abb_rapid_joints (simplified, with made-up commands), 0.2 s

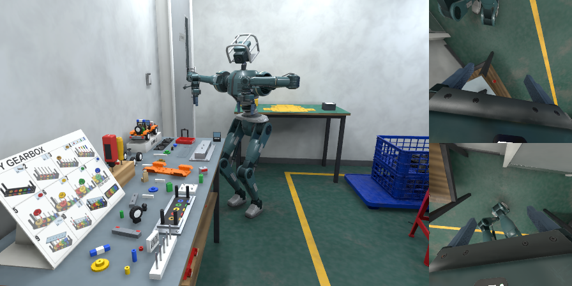R joints 112 75 -105 136 -81 90 -89, 309 -270 983, 0 1 -100, -50 -87 0, 110. L joints 111 74 -104 136 -82 90 -119, 308 268 978, 0 0 -100, 0 100 0, 110. Torso joints 375. Base. Camera 1758 1511 1298, -66 -70 -27, -73 68 -1
T_ROB_R: MoveAbsJ [112.4,74.6,-104.7,135.9,-80.7,90.5,-89.3], v10, fine, tool0;
T_ROB_R: g_MoveTo 110.0;
T_ROB_L: MoveAbsJ [110.8,74.4,-104.0,136.4,-81.6,90.1,-118.9], v10, fine, tool0;
T_ROB_L: g_MoveTo 110.0;
Set_torso [375.2];
Set_base [0.0,0.0,0.0];

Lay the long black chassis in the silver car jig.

T_ROB_R: MoveAbsJ [112.4,74.5,-104.7,135.8,-80.7,90.5,-89.3], v100, fine, tool0;
T_ROB_L: MoveAbsJ [110.8,74.4,-104.1,136.3,-81.6,90.1,-119.0], v150, fine, tool0;
Set_base [8.2,21.6,-0.6];
